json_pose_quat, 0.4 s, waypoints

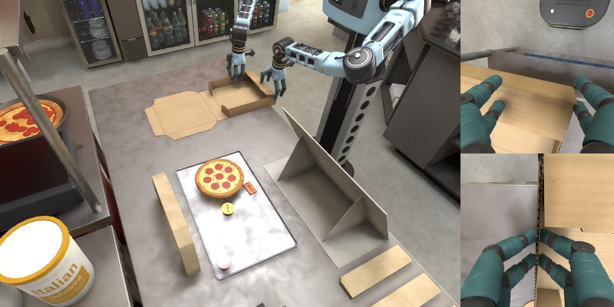R 485 -220 39, 10 -1 -100, -2 100 -2, 0, tips 19 -5 130, 19 7 130, -19 5 130, -19 -7 131. L 389 -40 60, -1 -23 -97, -10 97 -23, 87, tips 19 52 131, 19 -51 131, -19 -52 130, -19 56 130. Base. Camera 1046 867 811, -30 -61 -73, -90 44 0
{"right": {"position": [0.485, -0.220, 0.039], "rotation": [0.048, -0.012, 0.999, -0.008], "gripper": 0.000, "thumb": [0.019, -0.005, 0.130], "index": [0.019, 0.007, 0.130], "middle": [-0.019, 0.005, 0.130], "ring": [-0.019, -0.007, 0.131]}, "left": {"position": [0.389, -0.040, 0.060], "rotation": [0.011, 0.050, -0.992, 0.116], "gripper": 0.087, "thumb": [0.019, 0.052, 0.131], "index": [0.019, -0.051, 0.131], "middle": [-0.019, -0.052, 0.130], "ring": [-0.019, 0.056, 0.130]}, "base": [0.000, 0.000, 0.000]}

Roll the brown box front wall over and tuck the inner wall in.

{"right": {"position": [0.524, -0.217, 0.041], "rotation": [0.052, -0.029, 0.998, -0.001], "thumb": [0.019, 0.024, 0.109], "index": [0.019, -0.035, 0.093], "middle": [-0.019, -0.034, 0.094], "ring": [-0.019, 0.036, 0.091]}, "left": {"position": [0.426, -0.042, 0.056], "rotation": [0.094, 0.068, -0.990, 0.077], "index": [0.019, -0.052, 0.131], "middle": [-0.019, -0.052, 0.131], "ring": [-0.019, 0.034, 0.132]}}
